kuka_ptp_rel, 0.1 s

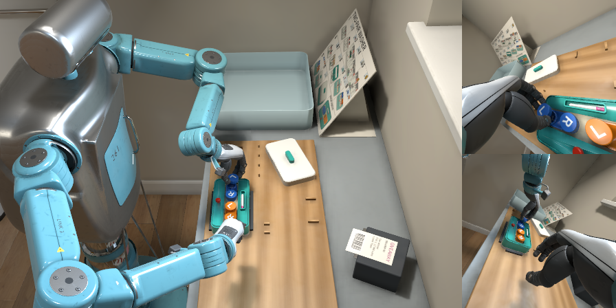R joints 102 69 -118 112 130 -29 -54, 431 -214 130, 0 25 -97, 41 88 22, 33, tips 15 23 125, 24 71 125, 6 71 125. L joints 83 10 -98 107 53 -115 144, 423 54 99, 0 0 -100, -66 -75 0, 24, tips 15 -27 124, 24 -66 126, 6 -65 125. Torso joints 308. Base. Camera 513 -891 1067, -7 73 -68, 100 5 -5

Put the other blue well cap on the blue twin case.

R: PTP_REL {A1 -0.30, A2 0.01, A3 0.08, A4 -0.14, A5 0.20, A6 0.04, A7 -0.37}
L: PTP_REL {A1 0.23, A2 -0.70, A3 -0.75, A4 -0.64, A5 0.51, A6 0.11, A7 1.18}
L: GRIP(8.8)
SET_torso({t1 1.1})
